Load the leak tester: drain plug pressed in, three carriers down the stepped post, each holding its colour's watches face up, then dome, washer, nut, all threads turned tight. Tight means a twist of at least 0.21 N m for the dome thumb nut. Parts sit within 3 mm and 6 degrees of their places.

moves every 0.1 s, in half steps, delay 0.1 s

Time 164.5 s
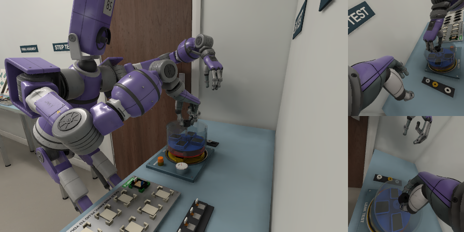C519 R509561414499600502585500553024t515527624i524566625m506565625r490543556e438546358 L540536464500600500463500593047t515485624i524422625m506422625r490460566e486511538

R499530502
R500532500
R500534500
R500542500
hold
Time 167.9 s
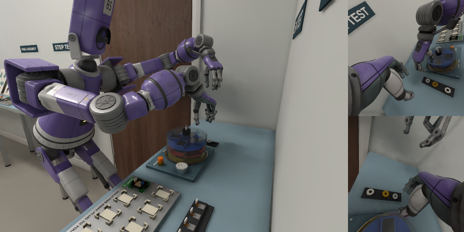C519 R532571437498600500583501555048t514515624i524578625m506578626r490540565e454538384 L540536464500600500463500593047t515485624i524422625m506422625r490460566e486511539

R527576521e509500527
R511552506e501506508
R502530501e500502500
Re500502497
R500504500
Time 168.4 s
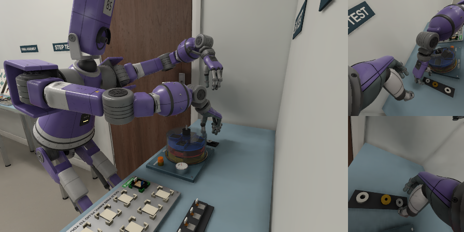C519 R537586442499600500583501555048t514515624i524578625m506578626r490540566e455538388 L540536464500600500463500593047t515485624i524422625m506422625r490460566e486511539

hold
hold
hold
R500516500t501505500i500495500m500495500e498500499
R500534497e498502499
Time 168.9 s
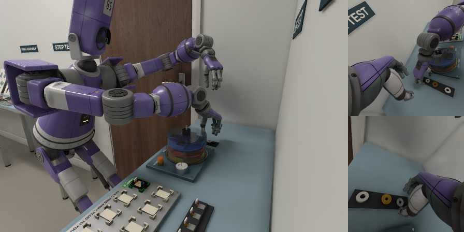C519 R537586442500600500583500555047t514515624i524577625m506578626r490540566e455538388 L540536464500600500463500593047t515485624i524422625m506422625r490460566e486511539

R500538497t500505500i500495500m500494500e499508502
R501532498t500504500i500495500m500494500
R500518500t500504500i500495500m500494500
Rt500504500i500495500m500494500
Rt500504500i500495500m500495500
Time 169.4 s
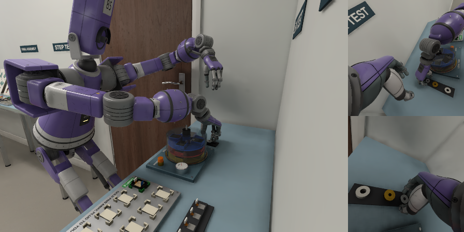C519 R537594442500600500583500555029t515523624i524568625m506567625r490540566e455540389 L540536464500600500463500593047t515485624i524422625m506422625r490460566e486511539

Rt500504500i500495500m500495500
Rt500505500i500495500m500499500
Rt500505500i500495500m500501500
Rt500505500i499495500
Rt500503499i499498499m500497499
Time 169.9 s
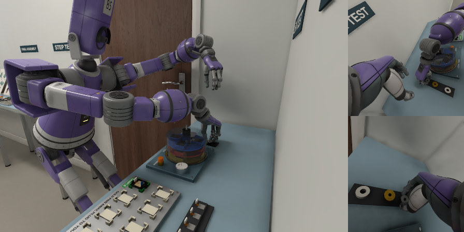C519 R537593442500600500583500555021t515528625i524563626m506567626r490540566e455540389 L540536464500600500463500593047t515485624i524422625m506422625r490460566e486511539

R500494500t501507498i499496498m500494498r500500498
R500478500t501511497i499494498m500493498r500500497
R500446500i499494498
R495420493t501511497i499493498r500500497
R476410476t501508498i499495499m500497499r500500497
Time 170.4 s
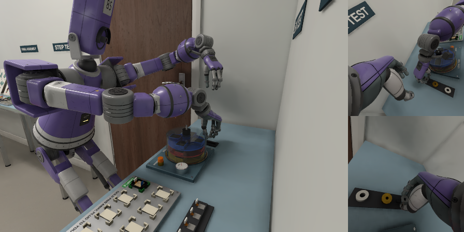C519 R537585441500600500583500555019t515529624i524562625m507564625r490540563e455537388 L540536464500600500463500593047t515485624i524422625m506422625r490460566e486511539

R455406457e477448423
R431408432500502500500r500501497e458446395
R414416416t501510498i499494498m499496499
R409442409t501511497m499495499r500501497
R415470417500502503500
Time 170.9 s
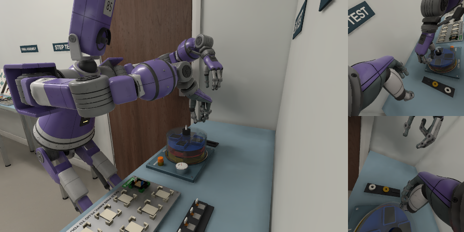C519 R520561425501600500584499554019t515529624i524562625m506564625r490541559e447524366 L540536464500600500463500593047t515485624i524422625m506422625r490460566e486512538

R441494443500502503500r500501498
R465506467i499494498
R486508486t501509497m500496498r500501499
Rt501507498i499495498m500497498
Ri499496499m500497499
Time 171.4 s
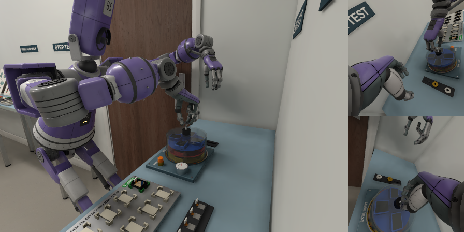C519 R509560414500600500585500553018t515529624i524561625m506563625r490543556e435525351 L540536464500600500463500593047t515485624i524422625m506422625r490460566e486511538

hold
R498500499
hold
hold
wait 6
R500504503
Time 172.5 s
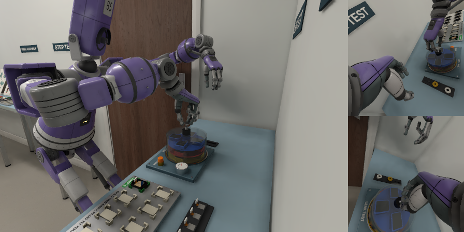C519 R509560414500600500585500553019t515529624i524562625m506564626r490543556e435525351 L540536464500600500463500593047t515485624i524422625m506422625r490460566e486511538

R500510503
R500512503
R500512500
R500514500
R500516500
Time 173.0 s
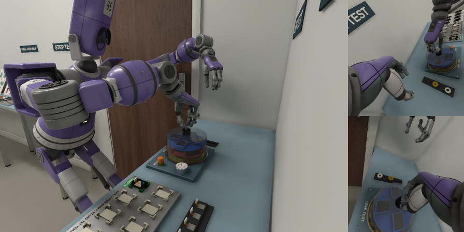C519 R509563414500600500585500553019t515529624i524562625m506564626r490543556e435526351 L540536464500600500463500593047t515485624i524422625m506422625r490460566e486511538

R500512500
R500506500
R500504500
hold
Ri499495498
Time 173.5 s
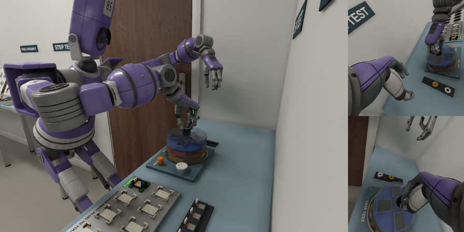C519 R509565414500600500585500553019t515529624i524562625m506563625r490543556e435527351 L540536464500600500463500593047t515485624i524422625m506422625r490460566e486511538

R500502500500500500500t501509498i499494498m500496499
Rt500507499i499495499m500497499
R500500500t500503500i500499500m500499500
R500498500t500499500i500501500m500501500
Ri500502500m500502500
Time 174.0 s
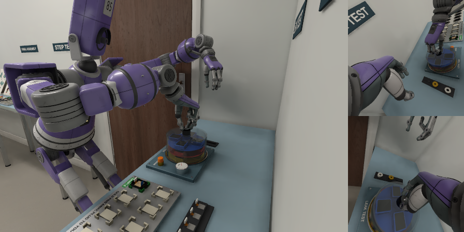C519 R509565414500600500585500553020t515528625i524562625m506564625r490543556e435527351 L540536464500600500463500593047t515485624i524422625m506422625r490460566e486511538

R500496500t500499499i500502500m500502500
R500486500t500498500i500503500m500503500
R502476504t500495500i500507500m500506500r500499502
R511476519500496500500t500489500i500513500m500511500r500499505
R522486540500492500500t500491500r500498506
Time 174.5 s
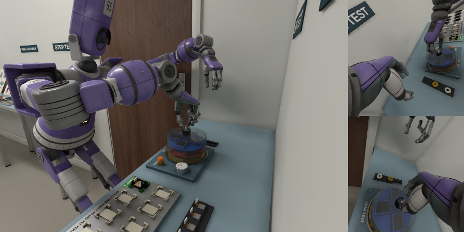C519 R510561416500600500584500554034t515522624i524571626m506572625r490542558e436525352 L540536464500600500463500593047t515485624i524422625m506422625r490460566e486511538

R539504572500484500500r500499506
R555522601500478500500r500499505
R563554614500476500500e566522604
R559580609500478500500e553526606
R546590583500482497500r500500501e535530587
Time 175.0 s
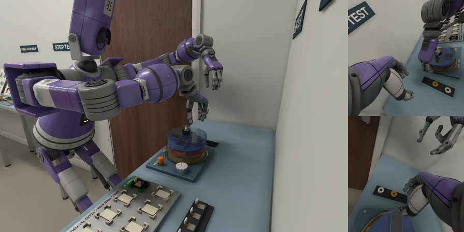C519 R524571441499600500572501569046t515516624i524577625m506577625r490540565e452529376 L540536465500600500463500593047t515485624i524422625m506422625r490460566e486511539

R530590555500488497500e518536561
R514564524
R504536508
R500516500501500498500
hold
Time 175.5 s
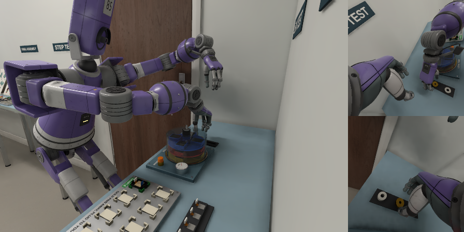C519 R528586449500600500568500573046t515516624i524577625m506577625r490540566e454536385 L540536464500600500463500593047t515485624i524422625m506422625r490460566e486511538

hold
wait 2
R500518497t500505500i499495500m500495500
R501534496
R501538496t500505500i500495500m500495500
R500530500t500504500i500495500m500495500
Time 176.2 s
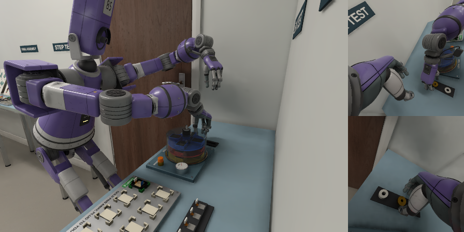C519 R528590448500600500568500573038t515520624i523573625m506573625r490540566e454539385 L540536464500600500463500593047t515485624i524422625m506422625r490460566e486511539

R500518500t500504500i500495500m501495500
R500506500t500504500i500495500m501495500
Rt500504500i500495500m500495500
Rt500504500i500494500m500495500
Rt500499500i500499500m500494500
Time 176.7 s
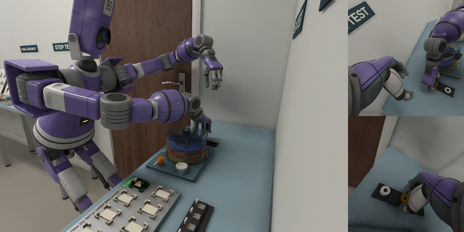C519 R528594448500600500568500573025t515525624i524566626m506565626r490540566e454541385 L540536464500600500463500593047t515485624i524422625m506422625r490460566e486511539

Rt500502499i500498499m500499499
Rt501507499i500497499m500498499r500500499
R500500500t501512497i499495498m500497498r500500497
R500490500t501513497i499494498m499495498
R500476500r500500497
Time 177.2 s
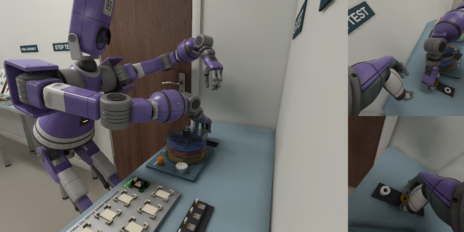C519 R528593448500600500568500573023t515526624i524565625m506564625r490540564e454540385 L540536464500600500463500593047t515485624i524422625m506422625r490460566e486511539

R498448496500496500500i499493499r500500497
R494420488500490500500m500495498e503458487
R482408468500472500500r500500497e497440469
R471404446500454500500e491444460
R464408433499442502500r500501497
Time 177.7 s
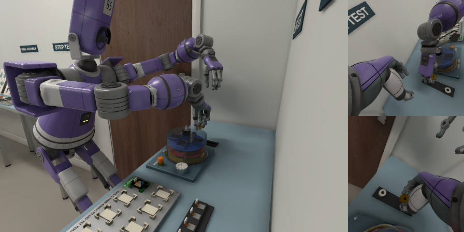C519 R524573442501600500553500585022t515526624i524564626m506563625r490540559e453529378 L540536465500600500463500593047t515485624i524422625m506422625r490460566e486511539

R460412425500434503500
R457440422502432501500
R459468423502432501500r500501498
R460486425499434502500
R462498432499440502500
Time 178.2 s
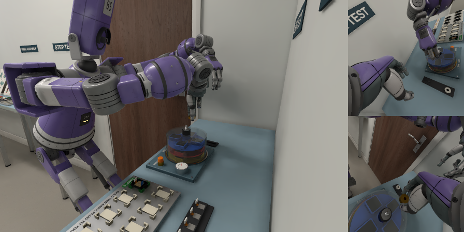C519 R513558421501600500493500600022t515526624i524564626m506563625r490542556e451525374 L540536464500600500463500593047t515485624i524422625m506422625r490460566e486511539

R472502452500456503500e502490504
R484504472500474503500
R493504489499488502500
R498502496
hold
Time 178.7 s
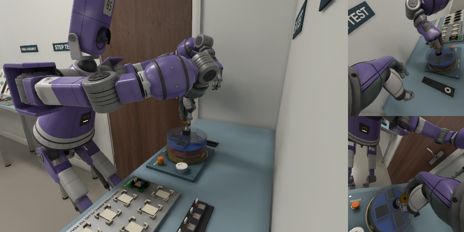C519 R509558414500600500470500595022t515526624i524564626m506563625r490542556e451524375 L540536464500600500463500593047t515485624i524422625m506422625r490460566e486511539

R500500500
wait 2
R500504500
R500510500
R501512498
R500512500
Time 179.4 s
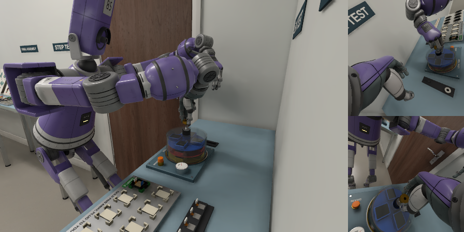C519 R509560414500600500471500596022t515526624i524564626m506563625r490542556e451525375 L540536464500600500463500593047t515485624i524422625m506422625r490460566e486511539

R500512500
R500512500498500499500
R500514500
R500516500
hold
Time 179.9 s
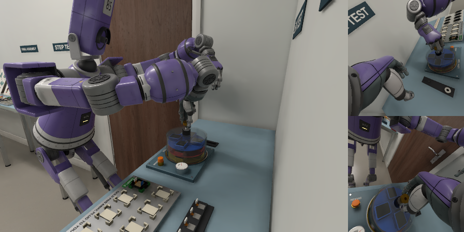C519 R509563413500600499471501596018t515528624i523561625m506561624r490542556e451526374 L540536464500600500463500593047t515485624i524422625m506422625r490460566e486511538

Rt500509498m500497499r500501500
Ri500497499
Rt501509498
R500500503500502500500t501510498
R499500502500512500500m500497500
